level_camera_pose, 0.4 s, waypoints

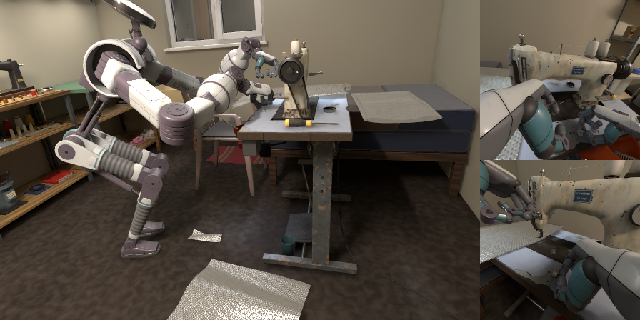R 94 361 1525, 15 88 45, 99 -16 -2, 0, tips 25 52 132, 28 68 134, 9 56 79. L 118 242 1642, -19 76 -62, -96 -1 27, 14, tips 24 -34 134, 26 -83 135, 9 -54 93. Base. Camera 1132, -3 39 92, 100 8 0
R523590631515588545599484498000t500500500i500500500m500500500 L529561660481576438404499527014t500500500i500500500m500500500 B500500500

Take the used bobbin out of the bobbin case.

R524590630510596526599488508000t502508496i502491494 L530561660481576438404499527013
